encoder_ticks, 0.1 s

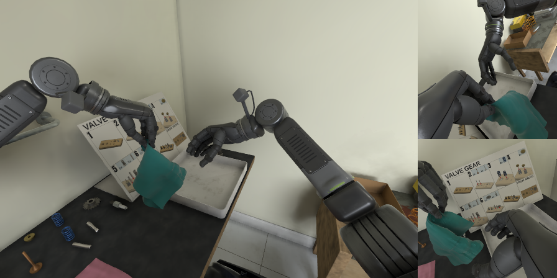R joints 87 3 -46 52 94 -72 21, 598 119 207, -50 61 -62, 80 60 -6, 63, tips 15 8 125, 21 86 125, 4 86 125, -13 87 122, -28 88 110. L joints 103 55 -64 89 105 -74 -15, 557 233 262, 11 -14 -98, -62 77 -18, 0, tips 15 -43 124, 22 -52 126, 3 -48 126, -13 -47 122, -27 -49 110. Torso joints 192. Base. Head 9 20. Camera 165 16 502, 87 14 -48, 15 -99 -2
3041,2079,1519,2634,3114,1225,2287,63,15,8,125,21,86,125,4,86,125,-13,87,122,-28,88,110,3220,2679,1317,3062,3240,1211,1880,0,15,-43,124,22,-52,126,3,-48,126,-13,-47,122,-27,-49,110,192,0,0,2048,2145,2277

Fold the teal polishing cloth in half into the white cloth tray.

3036,2063,1522,2616,3123,1217,2259,63,15,8,125,21,86,125,4,86,125,-13,86,122,-28,89,110,3218,2690,1321,3083,3243,1210,1891,0,22,-87,95,18,-24,111,5,-34,117,-13,-47,122,-27,-49,110,192,0,0,2048,2145,2277
